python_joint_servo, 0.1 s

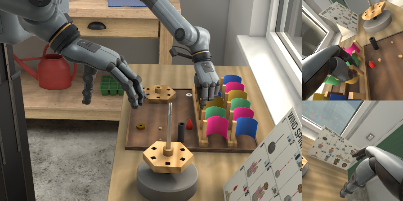R joints 53 124 -59 134 -108 30 -131, 466 -294 379, 22 1 -98, 97 6 22, 96, tips 17 -13 122, 29 106 123, 6 107 125, -18 107 121. L joints 19 71 -48 101 88 -29 -30, 514 294 88, 2 -6 -100, -68 73 -6, 0, tips 16 -36 123, 24 -57 124, 6 -44 68, -13 -40 60. Torso joints 780. Base. Camera 828 -1047 812, -31 83 -47, 93 36 2
right.servo_j([0.924, 2.156, -1.027, 2.344, -1.884, 0.515, -2.291])
right.gripper.move(0.096)
right.move_thumb(0.017, -0.013, 0.122)
right.move_index(0.029, 0.106, 0.123)
right.move_middle(0.006, 0.107, 0.125)
right.move_ring(-0.018, 0.107, 0.121)
left.servo_j([0.330, 1.239, -0.842, 1.770, 1.531, -0.509, -0.521])
left.gripper.move(0.000)
left.move_thumb(0.016, -0.036, 0.123)
left.move_index(0.024, -0.057, 0.124)
left.move_middle(0.006, -0.044, 0.068)
left.move_ring(-0.013, -0.040, 0.060)
torso.move(0.780)
base.move(0.000, 0.000, 0.000)

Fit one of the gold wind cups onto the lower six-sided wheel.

right.servo_j([0.924, 2.157, -1.028, 2.345, -1.884, 0.514, -2.291])
right.move_index(0.029, 0.106, 0.124)
left.servo_j([0.330, 1.271, -0.828, 1.808, 1.532, -0.519, -0.496])
left.move_thumb(0.020, -0.053, 0.117)
left.move_index(0.023, -0.041, 0.117)
left.move_middle(0.006, -0.044, 0.065)
left.move_ring(-0.013, -0.041, 0.057)
